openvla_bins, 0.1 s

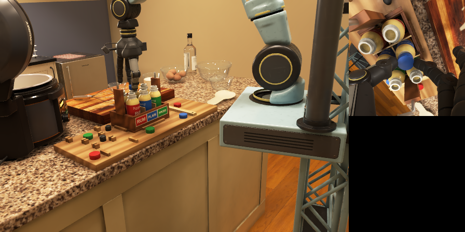R -162 -129 1214, 4 93 36, -36 -32 88, 28, tips 0 -29 176, 30 94 176, 0 22 177, -30 95 176. Camera 470, -5 -94 -34

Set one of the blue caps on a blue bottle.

128 130 129 128 128 128 22 128 125 129 128 128 128 128 132 130 128 128 128
